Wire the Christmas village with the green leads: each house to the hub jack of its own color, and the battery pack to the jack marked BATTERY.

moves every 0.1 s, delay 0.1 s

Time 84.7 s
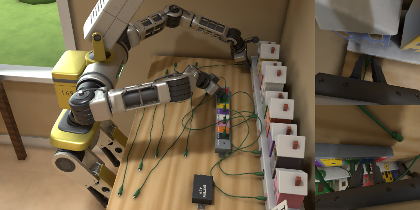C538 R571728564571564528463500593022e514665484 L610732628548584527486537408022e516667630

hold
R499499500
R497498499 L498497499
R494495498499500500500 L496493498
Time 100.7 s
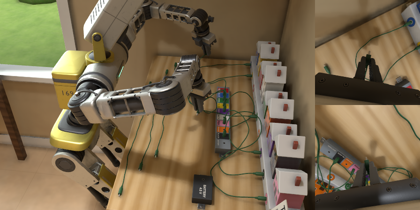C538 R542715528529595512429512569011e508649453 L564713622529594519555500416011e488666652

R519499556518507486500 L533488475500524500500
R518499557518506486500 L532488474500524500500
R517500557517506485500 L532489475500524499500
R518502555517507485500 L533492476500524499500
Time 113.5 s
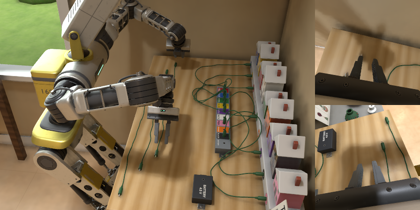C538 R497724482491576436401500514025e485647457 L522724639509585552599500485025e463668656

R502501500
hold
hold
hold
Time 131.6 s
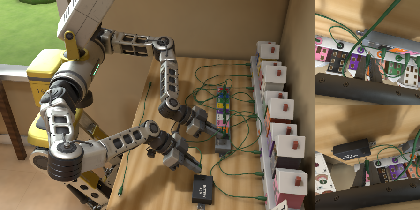C538 R534722447575565488515500599011e441666407 L558721489586549487515500599011e506674565

R506510496 L507509501e500502498
R502508498 L502507500500500501500e500503500
R500507500 L500507500
R500508500 L500508500
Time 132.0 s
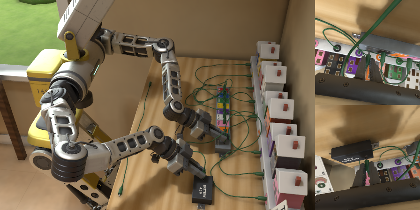C538 R535726446576564488515500599011e442668407 L560726489586549487516500599011e505676565

R500511500 L500512500
R500516500 L500517500
R500520499 L500520500
R500522499 L500522500
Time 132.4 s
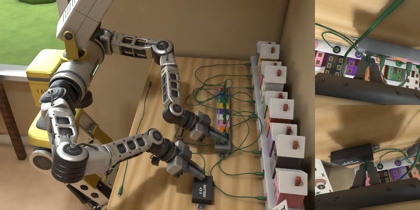C538 R535728446577562488515501599011e443670408 L560728489587547486515500599011e505678564

R499519499 L501520500
R499517499 L500517500
R499511499 L500511500
R499505500 L500505500
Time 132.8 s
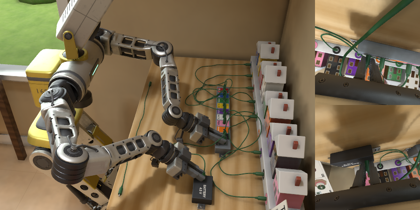C538 R535728446578561488515500599011e443670407 L560728489588546486515500599011e505679564

R499503500 L500503500
hold
hold
R500501500 L500501500
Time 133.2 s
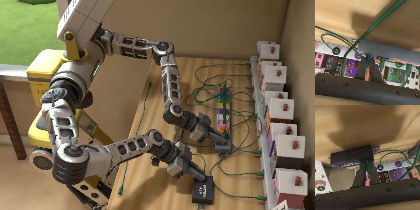C538 R535728446576564488515500599011e443670407 L560728489587548486515500599011e505678564

R500500500500500501511 L500500500500500501511
L500499500
R499499500
hold
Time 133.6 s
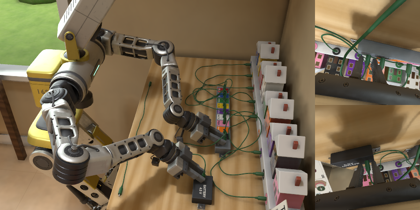C538 R535728446576564488515501599022e442670407 L560728489586549486516500599022e505678564

hold
R498498500 L497499501
R494495500500500501500 L493496501
R489491501498498503500e493492498 L486491502502502502500
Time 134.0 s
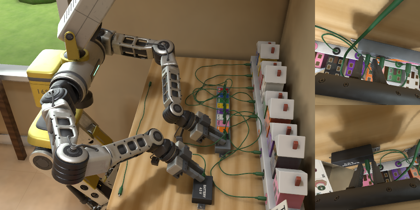C538 R534727446575565488515500599022e441669407 L558727489586549487515500599022e506677565

R485486502496495506500 L480486503505504505500
R482480503493491511500 L473478507510507509500
R479478502490488516503 L468474512514510513503
R477478501488485519500 L466476522516513515500
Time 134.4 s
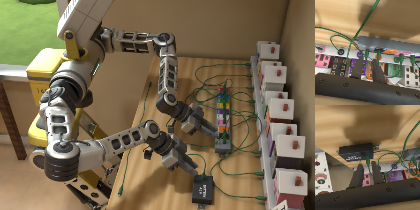C538 R527719447566574490502511599025e437664406 L548718492578560486526489596023e507668570

R475480500487484520500 L467483532516513516500
R473485499488484520500 L468492542517513516500
R470491498488485520500 L469498549517513516500
R468497496487485520500e500489503 L470503553517513516500
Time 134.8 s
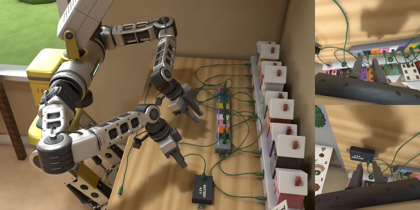C538 R515713447545589489475525594025e435658407 L534714509560579489548475584025e507659586

R466502495487484520500e500490503 L470504555517513516500e494489542
R465505493487484519500 L470505556517513516500e491489540
R464507493487485519500 L470505556517512516500e490492538
R463508493487485520500 L470506555517512516500e490498535
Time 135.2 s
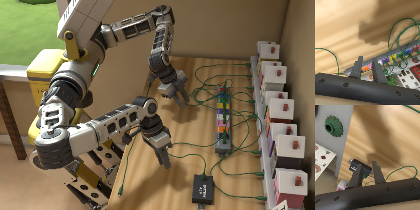C538 R500714445522595479446529579025e435655408 L522715533541591501568469566025e504655604

R463508493488485520500 L470505555517513516500e489499533
R463508493488485520500 L469505556517513517500
R464509493487485519500 L469505556517512517500
R465510493487485519500 L470505556518512516500
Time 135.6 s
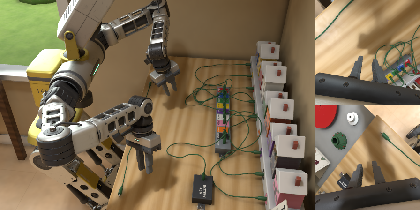C538 R484718442500594465423522559025e437654409 L510717557521596518585473544025e500655618

R466511493487485519500 L470505556518513516500
R468515493488486520500e517496507 L470505555517513516500e485501525
R471517494488486518500e521496509 L471507554517513516500e483495522
R479516496491489514500 L472512552517512516500e486497517
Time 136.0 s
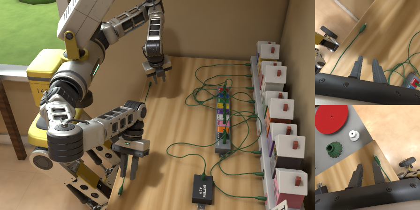C538 R469725440484582445407505536025e444653411 L496720583505591542597486518025e493655629

R486512497494493510500 L475517547516512515500e490498511
R493506499497496505500 L481518535513509512500e497501504
L488515522509506508500e501505501
L494509511505503504500e502505500
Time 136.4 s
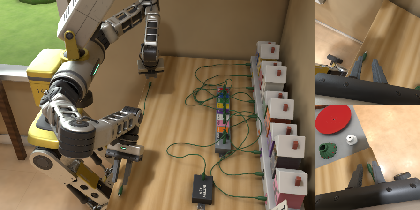C538 R466727439481579441405500531025e448653413 L490727596498582557600499505025e491656632

R501500500
hold
hold
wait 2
R500507501 L500506500
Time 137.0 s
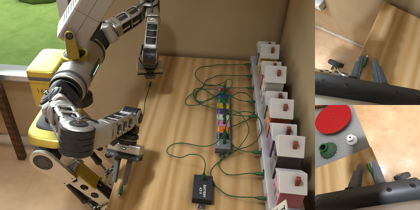C538 R467727439481579441405500531025e448653413 L489727596498582557600500505025e491656632

R500514501 L500513500500501500500
R500520501 L500520500
R500522501500501500500 L499523499500501500500
R500519501 L499518499
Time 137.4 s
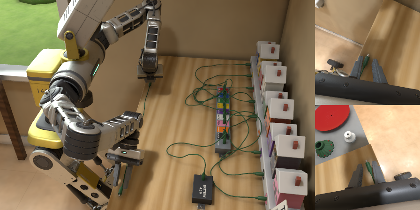C538 R467734440481579441405500531025e452656414 L489735596498582558600500504025e494660630

R501512501e505509500 L500511500
R500505500e501507500 L500505500
R500502500500500500475 L500502500500500500475
hold
